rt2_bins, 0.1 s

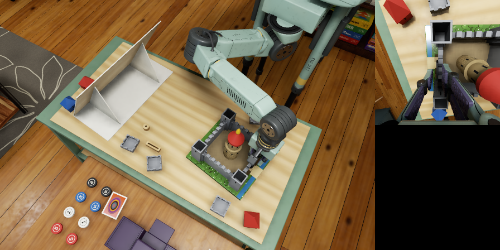R 653 181 121, 0 0 -100, -7 -100 0, 20. Base. Camera 1064 208 985, -38 -29 -88, -61 79 0

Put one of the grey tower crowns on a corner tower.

0 136 128 138 128 129 130 213 128 128 128
